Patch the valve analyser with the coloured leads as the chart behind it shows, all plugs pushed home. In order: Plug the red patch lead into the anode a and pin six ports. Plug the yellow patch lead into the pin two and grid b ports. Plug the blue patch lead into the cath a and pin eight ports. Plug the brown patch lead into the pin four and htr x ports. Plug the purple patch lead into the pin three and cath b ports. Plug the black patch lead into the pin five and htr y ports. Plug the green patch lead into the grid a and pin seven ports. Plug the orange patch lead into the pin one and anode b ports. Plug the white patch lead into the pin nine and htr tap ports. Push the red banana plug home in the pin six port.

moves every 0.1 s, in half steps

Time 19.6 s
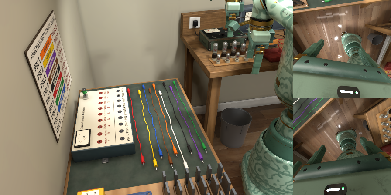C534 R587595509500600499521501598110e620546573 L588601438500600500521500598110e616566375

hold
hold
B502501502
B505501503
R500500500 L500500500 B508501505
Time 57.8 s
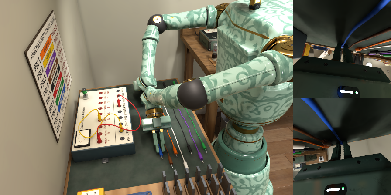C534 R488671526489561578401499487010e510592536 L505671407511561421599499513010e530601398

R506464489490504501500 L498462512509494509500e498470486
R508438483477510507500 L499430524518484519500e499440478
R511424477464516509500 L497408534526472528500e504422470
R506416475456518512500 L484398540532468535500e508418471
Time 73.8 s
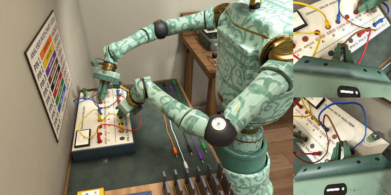C534 R440652476467577445413499550010e513604552 L466654446449578537560501580010e545618377

R502534498 L500534500
R502536498 L500534500
R502530498 L500530500
L500528500
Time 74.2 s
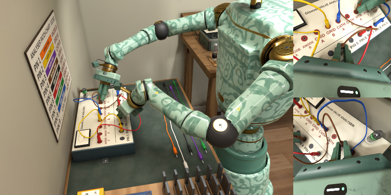C534 R440654476466576444413499550010e514605552 L466655446449577538560501580010e546619377

R502518500 L500518500
R504508501 L500508500
R502502500 L500502500
R502498500 L502498500
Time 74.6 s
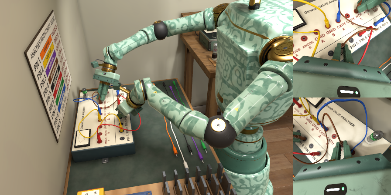C534 R440654476468577445413499550010e513605552 L466655446450578537560500580010e546619377

hold
hold
hold
R504498501500500500510 L502498500500500500510
R504498501500500500507 L502498500500500500507
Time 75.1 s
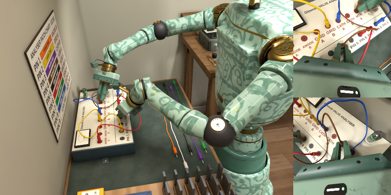C534 R440654476468577445413499550012e513605552 L466655446451579537560500580020e545619377

hold
hold
R503490505 L505490497
R510476516 L516474488
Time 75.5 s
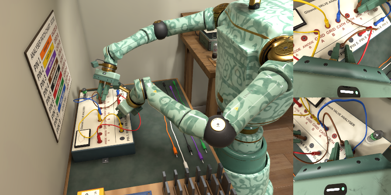C534 R440653476468578445413500550017e513604553 L466654446451579537560500580017e545618376

R520450533506498499500 L529450478496502497500
R529420550515494496500e502440545 L543426470489506492500
R533400553525492493500e500418532 L545408468480510487500
R532392547535490493500e495410505 L541400469470514484500
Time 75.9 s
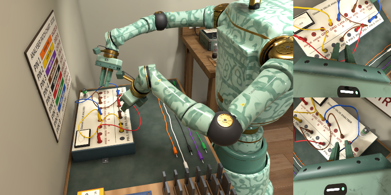C534 R446638485472583452412497547017e514593561 L474640440456583533563503578017e546608370

R539390540542486492500e497406490 L541396469463516479500
R558398536544484490500 L547398470461518476500
R582418538546486490500 L561410466461518476500
R603446541546486490500 L583434457459518476500
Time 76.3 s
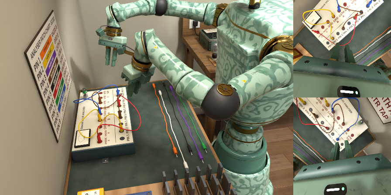C534 R457618493480595477407489535017e515575561 L484620434472595513573512567017e541586371

R618474540548486488504 L600462447457518476504
R625496542548484488500 L609486442457518474500
R624514539548484488500 L609510442457518474500
R620528541546486488500 L605530444457518474500
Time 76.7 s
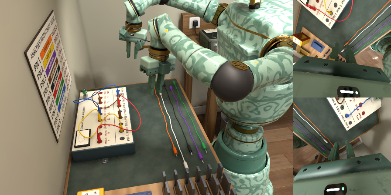C534 R482616501487599508403485521021e519563563 L505616423488598487583517553021e546572368

R616542540548486488500 L600548447457518474500
R610556537548486488500 L592562450457518474500
R602568536546486488500 L583574455457518474500
R590576535546486488500 L574580460459518476500e474522525
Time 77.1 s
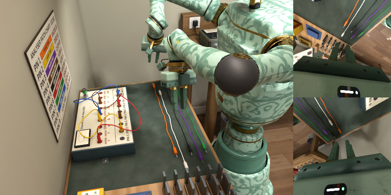C534 R505628509490591539401487506021e519558557 L525629412502591458592515536021e547568368

R580584531544486488500 L567586467461518476500e465528538
R573592528544486490500 L559592470463516477500e459526551
R563598527544486490500 L550596473463516477500e453540562
R553602524544486490500 L543598478463518479500e452564570
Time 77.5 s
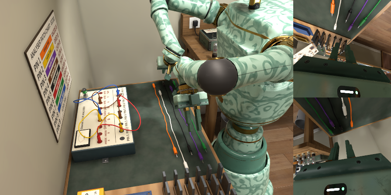C534 R520647516491575566400494493021e513565538 L537648406510574434597507522021e538575378

R538588515535488493500 L532586484470514482500e463572562
R521560507521492497500 L517558492481508489500
R510534503508496497500 L508534499491504495500
R504518501 L504516501
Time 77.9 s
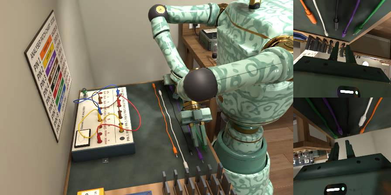C534 R525661518489562578401500486021e511578524 L541661403511561422599500514021e532587388

R502508500 L502508500
L500504500
hold
R500500500
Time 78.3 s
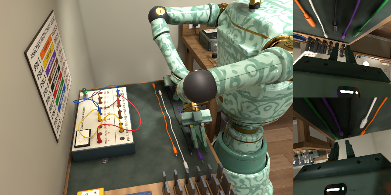C534 R525663518489562578401500486021e511579524 L541663403511561422599500514021e532588388

hold
hold
hold
R499516506500502500500 L501516496
R497534510 L499532492
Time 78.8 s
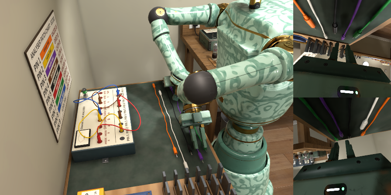C534 R525665519490562578401500487021e511580524 L541665403511561422599500514021e532589388

R497538510500502500500 L501538492
R497532508 L501530494
R499524504 L503524496
R502516502 L502516498e505522493
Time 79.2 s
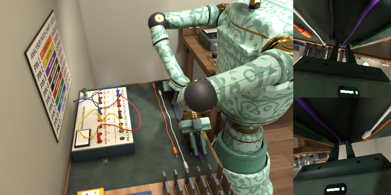C534 R524671520491562578401500488021e511587525 L541671401511561422599500514021e533595387

R502508500 L500510500e503516494
hold
hold
R500504500500500500478 L500504500502500500479
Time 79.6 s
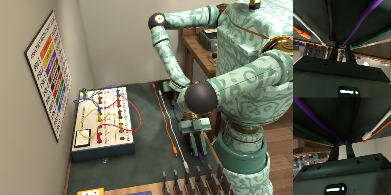C534 R524672520490561578401500487022e511587525 L541671401511561421599500514022e533596387

hold
hold
hold
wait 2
R505484495496502499500 L499486506503498505500
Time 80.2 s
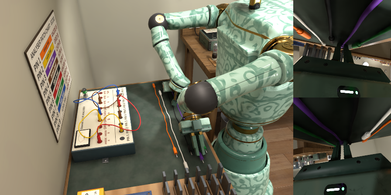C534 R524672520489561578401499487010e511587524 L541671402511561422599499514011e533596387

R504460488492506503500 L496462512509494507500
R493426475480518513500 L489430521518486517500
R483404463470528524500e506404545 L482410528525478526500e520422458
R465396459466532528500 L470402530530472530500
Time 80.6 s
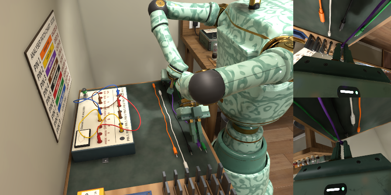C534 R522655514492573568401487502010e511573530 L538656406509574433596511526010e535584382

R449402457464534527500 L460406529532470531500
R433408456464534527500 L448410527532472531500
R427416458464532527500 L440414526530472532500
R421424457466532530500 L434420525530472530500e530468470
